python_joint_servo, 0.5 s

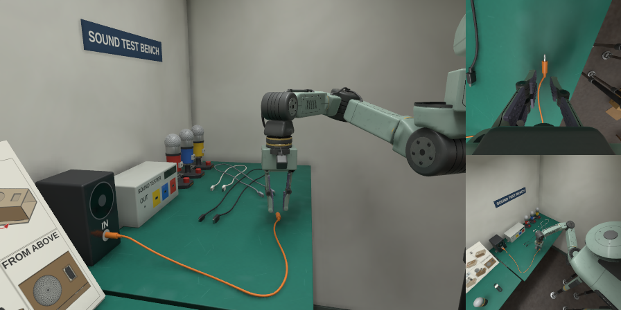R joints 48 102 -79 128 107 -91 147, 572 115 851, 0 0 -100, -91 -42 0, 25. Torso joints 578. Base. Camera 314 828 1145, 47 -86 -22, -88 -48 -1
arm.servo_j([0.830, 1.786, -1.374, 2.234, 1.861, -1.592, 2.562])
arm.gripper.move(0.025)
torso.move(0.578)
base.move(0.000, 0.000, 0.000)

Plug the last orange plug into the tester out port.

arm.servo_j([0.834, 1.747, -1.437, 2.251, 1.793, -1.566, 2.544])
